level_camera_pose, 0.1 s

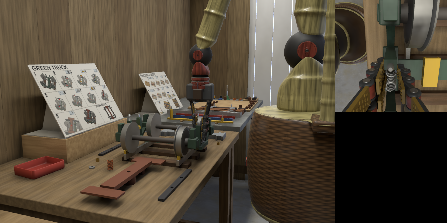R 115 260 1130, 0 100 0, -94 0 33, 18. Base. Camera 364, 0 16 99, 100 1 0
R529565533500600500406500533018 B500500500

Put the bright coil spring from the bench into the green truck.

R529567533500600501406500533010
